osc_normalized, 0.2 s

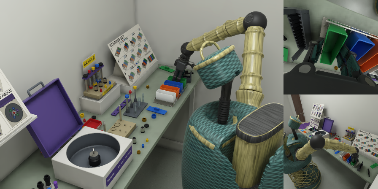R 739 -459 862, 23 11 -97, -41 91 1, 51. Base. Camera -598 977 1922, 66 -55 -52, -65 -76 -2

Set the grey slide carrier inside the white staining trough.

[0.006, -0.021, 0.183, -0.011, 0.008, 0.000, 0.19, 0.000, 0.000, 0.000]
